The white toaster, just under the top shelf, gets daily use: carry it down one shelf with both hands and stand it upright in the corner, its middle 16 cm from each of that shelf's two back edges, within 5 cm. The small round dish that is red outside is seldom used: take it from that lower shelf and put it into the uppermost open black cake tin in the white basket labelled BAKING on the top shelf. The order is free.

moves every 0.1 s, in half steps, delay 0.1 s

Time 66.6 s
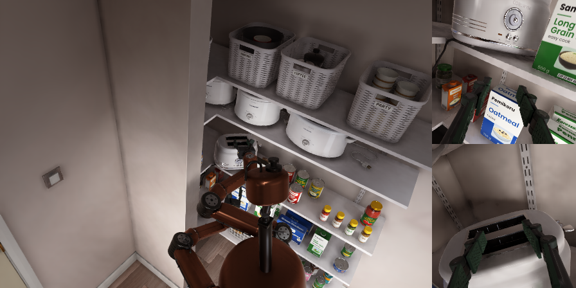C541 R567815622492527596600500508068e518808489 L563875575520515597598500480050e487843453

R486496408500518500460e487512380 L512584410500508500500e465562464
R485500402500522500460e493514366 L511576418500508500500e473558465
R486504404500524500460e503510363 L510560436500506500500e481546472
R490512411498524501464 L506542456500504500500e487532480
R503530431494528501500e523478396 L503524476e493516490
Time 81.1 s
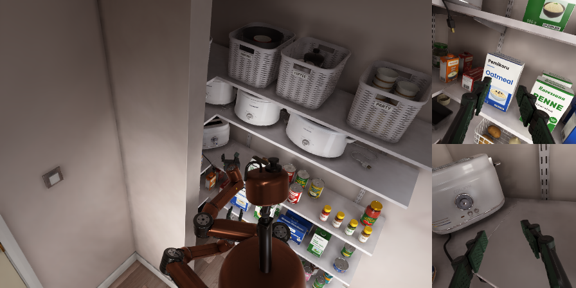C541 R552847622498537593600500502069e514840483 L565897552526515595596500473050e478859443

R501500497
hold
hold
hold
hold
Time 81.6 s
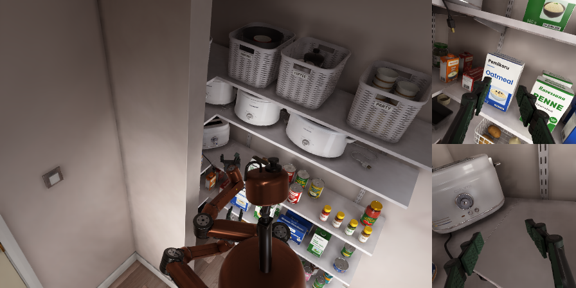C541 R552847622498537593600500502080e514840482 L565897552526515595596500473050e478859443

hold
hold
hold
hold
hold
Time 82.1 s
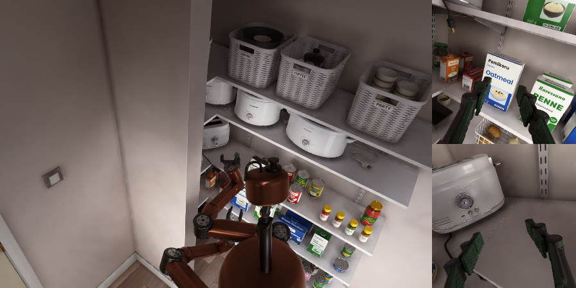C541 R552847622498537593600500502080e514840482 L565897553526515595596500473050e478859443

done
